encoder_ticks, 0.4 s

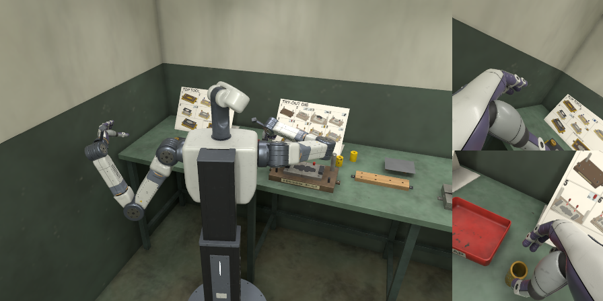R joints 66 47 -72 102 39 -66 83, 643 -183 94, 16 27 -95, 95 -31 7, 54, tips 15 12 124, 24 81 126, 6 81 126, -10 40 66, -21 39 60. L joints -5 29 95 131 90 -88 49, 268 519 355, 84 -49 -23, -54 -79 -28, 96, tips 15 12 123, 21 -106 124, 4 -106 125, -13 -107 122, -28 -104 102. Torso joints 698. Base. Camera -1170 -144 1075, 86 9 -50, 9 -100 -3
2798,2578,1231,3208,2487,1297,2988,54,15,12,124,24,81,126,6,81,126,-10,40,66,-21,39,60,1989,2382,3126,3533,3072,1046,2604,96,15,12,123,21,-106,124,4,-106,125,-13,-107,122,-28,-104,102,698,0,0,2048

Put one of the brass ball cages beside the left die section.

2760,2574,1223,3196,2447,1327,3003,46,15,16,124,24,78,126,6,77,126,-11,40,66,-21,39,59,1989,2382,3126,3533,3072,1046,2604,96,15,12,123,21,-106,124,4,-106,125,-13,-107,122,-28,-104,102,698,0,0,2048
